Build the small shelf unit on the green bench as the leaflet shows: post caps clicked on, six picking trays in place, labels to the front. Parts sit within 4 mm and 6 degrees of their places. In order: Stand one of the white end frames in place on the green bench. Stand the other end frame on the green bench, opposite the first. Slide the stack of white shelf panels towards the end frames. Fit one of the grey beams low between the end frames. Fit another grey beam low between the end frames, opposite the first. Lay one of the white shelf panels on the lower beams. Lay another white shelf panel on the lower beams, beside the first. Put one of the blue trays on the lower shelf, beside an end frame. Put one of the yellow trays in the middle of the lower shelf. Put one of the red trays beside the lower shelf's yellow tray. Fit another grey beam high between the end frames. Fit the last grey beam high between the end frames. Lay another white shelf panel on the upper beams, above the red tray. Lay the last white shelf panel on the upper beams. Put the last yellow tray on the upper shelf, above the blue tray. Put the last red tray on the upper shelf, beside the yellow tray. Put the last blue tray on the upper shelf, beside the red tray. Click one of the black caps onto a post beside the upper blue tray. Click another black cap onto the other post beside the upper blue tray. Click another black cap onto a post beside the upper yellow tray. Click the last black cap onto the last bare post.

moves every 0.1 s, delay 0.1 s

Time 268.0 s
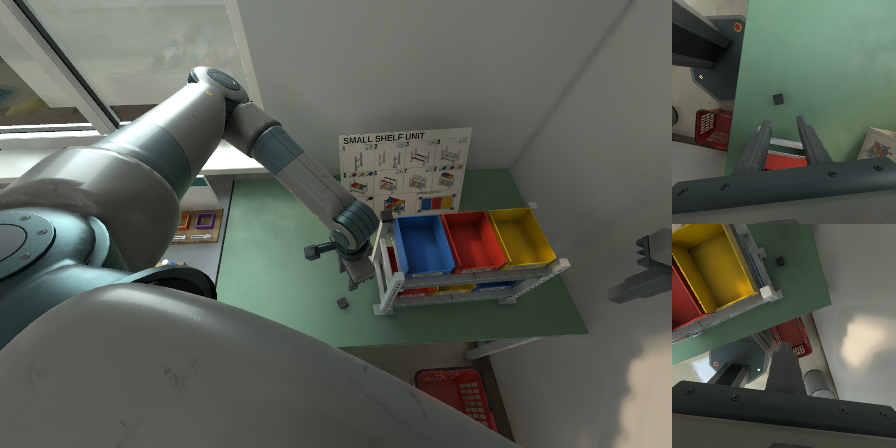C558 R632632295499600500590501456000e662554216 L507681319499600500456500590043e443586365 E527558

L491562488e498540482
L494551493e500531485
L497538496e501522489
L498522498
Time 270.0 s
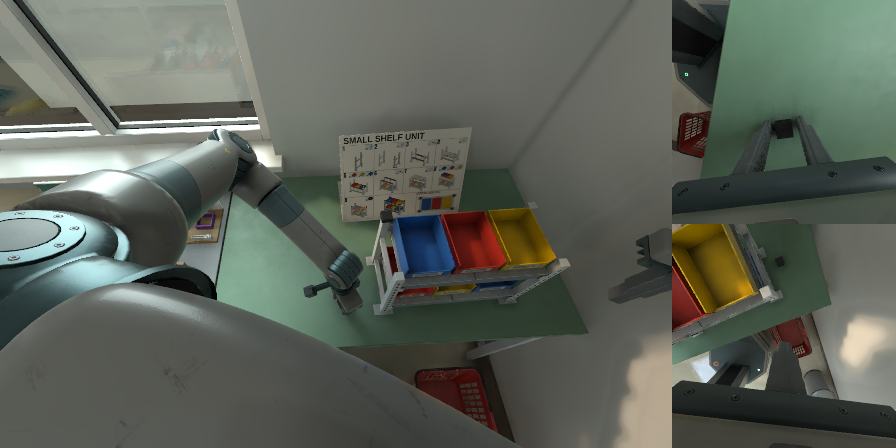C558 R632632295499600500590501456000e662554216 L504716315500600500451500587042e443605356 E527558

L499500500500500500471
hold
L499499499
L499495499
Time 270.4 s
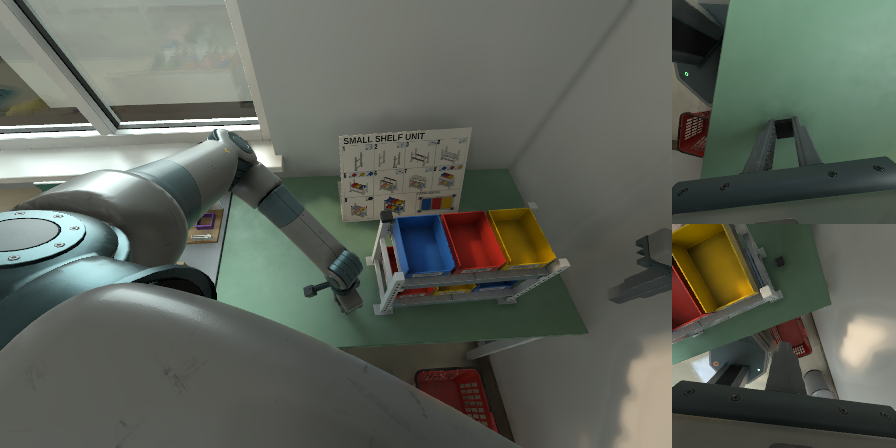C558 R632632295499600500590501456000e662554216 L504716315500600500451500587027e444605356 E527558

L499489499
L499481500
L499475500
L499475500
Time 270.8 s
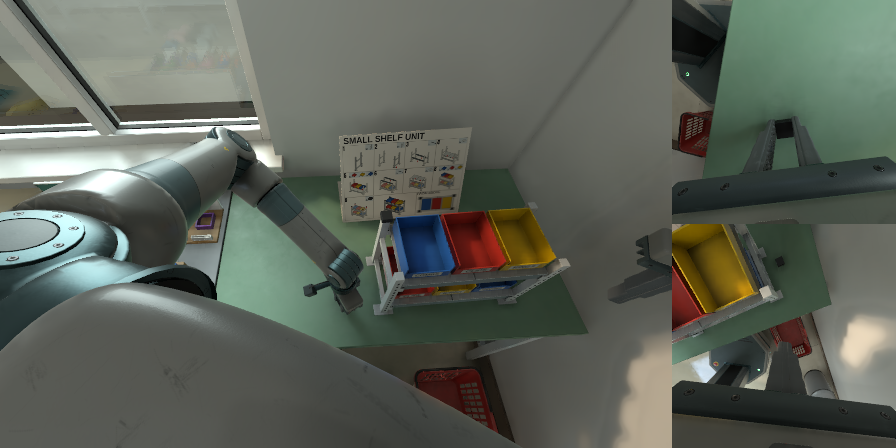C558 R632632295499600500590501456000e662554216 L504712315500600500452500587027e443603357 E527558

L499479499e500488507
L498487499500500500500e501492505
hold
hold
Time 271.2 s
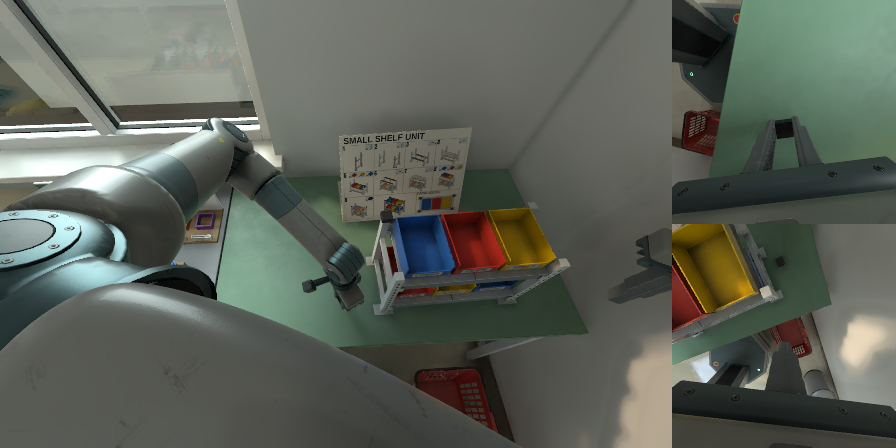C558 R632632295499600500590501456000e662554216 L504706315500600500451500587027e442600359 E527558

hold
hold
L499490500
L500478500
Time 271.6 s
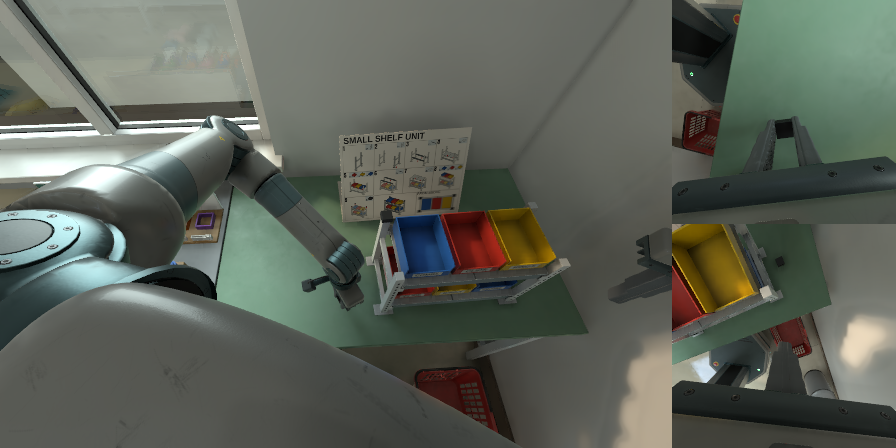C558 R632632295499600500590501456000e662554216 L504705315500600500452500587027e442599359 E527558

L502459500500501500500e501478511
L504444499500502500500e505469515
L508433498500504500500e510462518
L511429497500505500500e515459518
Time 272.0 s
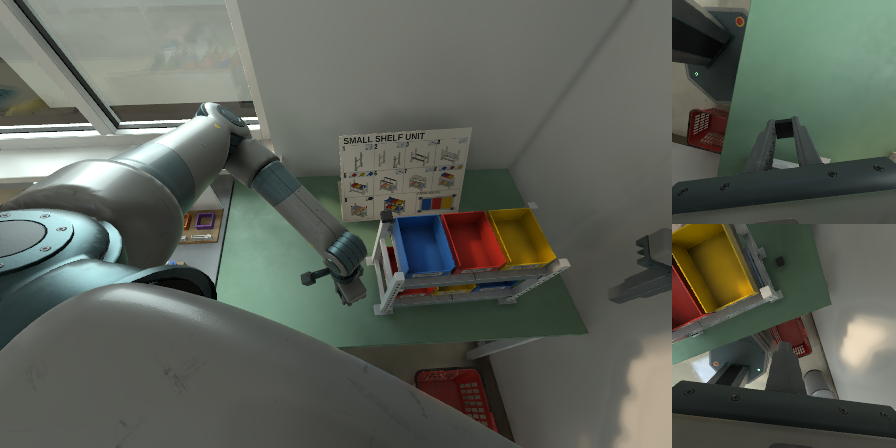C558 R632632295499600500590501456000e663554216 L506690315501600500453500588027e443591363 E527558

L514427497500506501500e519457518
L515426497500507501500e522454517
L516426497500507501500e524452515
L517427497500507501500e525449514
